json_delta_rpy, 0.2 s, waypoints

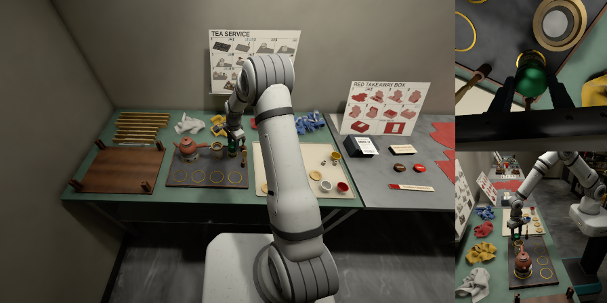R 619 139 101, -1 0 -100, 82 57 -1, 47. Base. Camera 0 152 806, 63 1 -78, 2 -100 0

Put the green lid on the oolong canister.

{"arm": {"position": {"x": -0.8, "y": 0.1, "z": -4.6}, "rotation": {"roll": 0.0, "pitch": -0.1, "yaw": 0.0}, "grip": 0.35}, "base": {"forward": 0.2, "left": 0.0, "turn_left": 0.0}}
